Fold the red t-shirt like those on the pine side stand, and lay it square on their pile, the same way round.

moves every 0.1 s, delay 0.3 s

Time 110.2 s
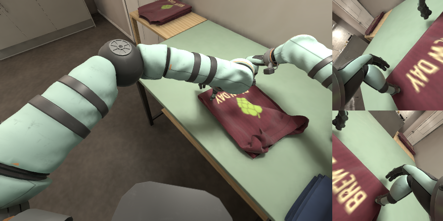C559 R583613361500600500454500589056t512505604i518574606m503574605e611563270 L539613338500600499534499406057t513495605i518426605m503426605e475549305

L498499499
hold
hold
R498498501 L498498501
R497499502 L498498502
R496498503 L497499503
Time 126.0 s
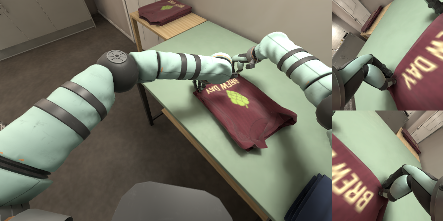C559 R577619374502600495453505588000t513521604i517533602m504535604e593566284 L533620351502600495534494406000t514477604i517465603m504466603e471555307

R499489497501500500500 L499489498502500500500
R498488497502500501500 L499488498
R499488497 L499488498501500501500
R500488497 L499488497
R499487497501500500500 L500489497501500500500
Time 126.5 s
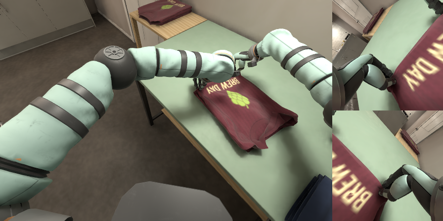C559 R577616373502600496453504588000t514521604i517534602m504535604e595565282 L533616350501600497534496406000t514476603i517464603m504466603e470553307

R500487496 L500489497
R500488495501500501500 L500488496501500500500
R500489496 L500488496
R501490496 L500490496501500501500
R500491496501500500500 L500491496
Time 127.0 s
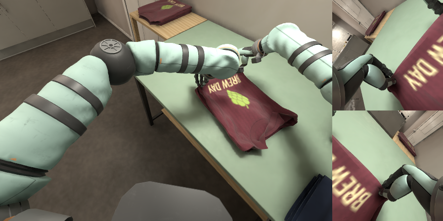C559 R577610372502600499453502588000t514521604i517534602m504535604e599562281 L533610349500600498534498406000t514476603i517464603m504466603e470549307

R500491496 L500492497501500500500
R500492496 L499493497
L499495497
hold
hold
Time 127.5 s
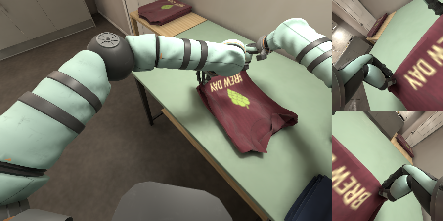C559 R578606371501600500453500588000t514521604i517534602m504535604e602561279 L534606348500600500534500406000t514476603i517464603m504466603e471546307

hold
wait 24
R500493498501500501500 L499493498501500500500
R501488497 L500488496
R501485496502500501500 L501486496501500501500
R500484495 L501485496502500501500
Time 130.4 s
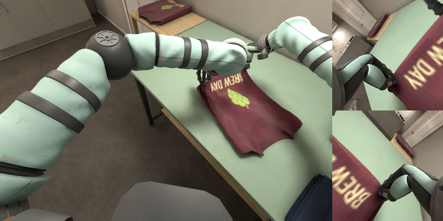C559 R578605371501600500453500588000t514521604i517534602m504535604e602560279 L534605348500600500534500406000t514476603i518464603m504466603e471546307

R500483495502500501500 L501484495502500500500
R501482496502500501500 L500482496502500500500
R500482496502500501500 L500482496502500501500
R501481496502500501500 L500481496502500501500
R501480496502500501500 L501480495502500501500
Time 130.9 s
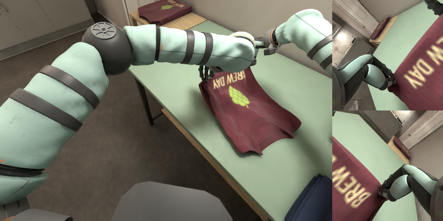C559 R579598369498600503453496588000t514521604i517534602m504535604e606558276 L535598346499600503534503406000t514476603i518464603m504466603e471541306

R501479496502500501500 L500480495502500501500
R500478496502500501500 L500479496502500500500
R500477496502500501500 L499478497502500501500
R500477496502500502500e502489498 L499477497503500501500
R500477496502500502500 L499476497503500501500
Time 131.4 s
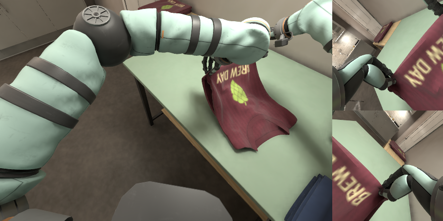C559 R580588368496600507454492588000t514521604i517534602m504535604e609554274 L536588344497600507534508406000t514476603i518464603m504466603e472535305

R499475496503500501500 L499476497502500501500
R498475497503500501500 L499476498502500501500
R499474498502500501500 L498475499503500501500
R499474498502500501500 L498474499503500501500
R498473498503501501500 L498473499503501501500
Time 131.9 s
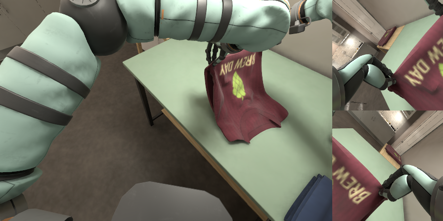C559 R580578367494599511454487588000t514521604i517534602m504535604e611549272 L536578344496599511534512407000t514476603i518464603m504466603e472528303

R498472498503501502500 L497472499503502500500
R498472498503501502500 L496471500503502501500
R497471498503502501500 L495472501503502501500
R498471498503503501500 L496472502503502501500
R498472497503503501500 L495472502503502501500
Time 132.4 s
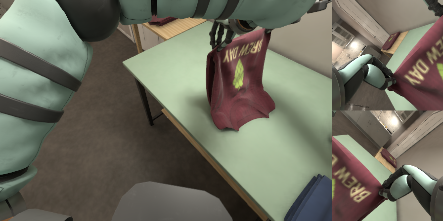C559 R580562366491598516455481587000t514522604i517534602m504535604e612544271 L536562344494598517532518407000t514476603i518464603m504466603e472520301

R497473497503503501500 L495473502503503501500
R497473498503503501500 L495474502503503501500
R497474498502503501500 L494474502503503500500
R497475497502503501500 L494475502503503500500
R496477495503503501500 L493477501503503501500
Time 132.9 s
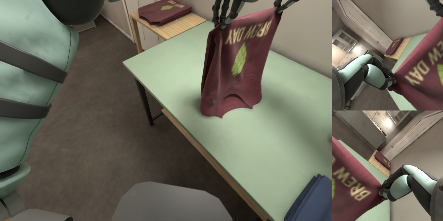C559 R580549366490597522460476588000t513522604i517534602m504535604e612538270 L534549346493597522528523407000t514476603i518464603m504466603e470514299

R495478493503503501500 L492478499503504501500
R492478491503504501500 L490479497503504500500
R488478489503504501500 L486479495503504500500
R486479487503504501500 L483480494503504501500
R485480485503504500500 L481480492503504501500
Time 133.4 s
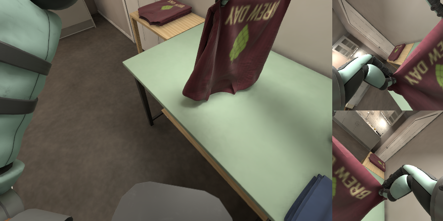C559 R578535365489596527466470589000t513522604i517534602m504535604e611532269 L531535348493596528521529407000t514476603i518464603m504466603e466509298

R483482483502504500500 L481481491502505500500
R483482483502505501500e500488494 L480482492502505500500
R482483483502505501500e499486495 L480484492502505500500
R482484483502505501500 L480485493501505500500
R483486483501505500500 L480486494501505501500
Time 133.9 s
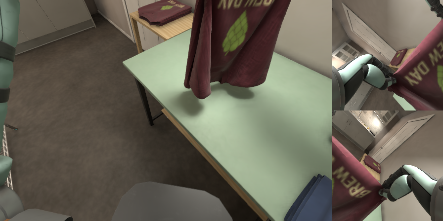C559 R571525358490594533474465590000t513522604i517534602m503535604e613527266 L523525345496594534513534407000t514476603i518464603m504466603e454504298

R483488484500504500500 L481488495501506500500
R484488486501505500500 L482489498500506500500
R484490488500505500500 L483491499500505500500
R484491489500505500500 L483492500500505500500e482511505
R484492490500506500500 L483492502500506500500e482512505
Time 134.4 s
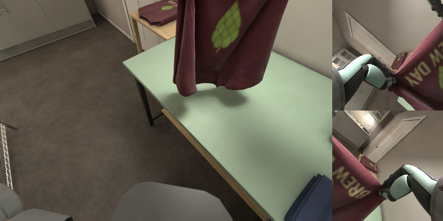C559 R562517349493593537483462591000t513522604i517534602m503535604e613520263 L513517342499593537503537407000t514476603i518464603m504466603e441502298

R483493492500506500500 L482492504500507500500
R482492492500506500500 L482493505500507500500
R482493493500506500500 L483494505500506500500
R483494494500505500500 L484494505500506500500
R484495495500505500500 L485495505500506500500
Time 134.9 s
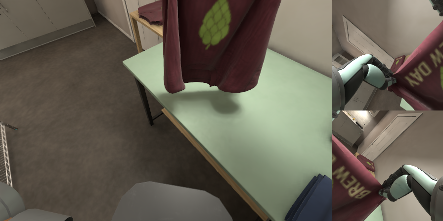C559 R554513344497592538493462592000t513522604i517534602m503535604e609514264 L504513343503593537492537408000t514476603i518464603m504466603e430506299

R485495495500505500500 L486496505500505500500
R486496495500505500500 L487496505500505500500
R488497496500505500500 L488497504500505500500
R493497497t503530488 L492498502
hold
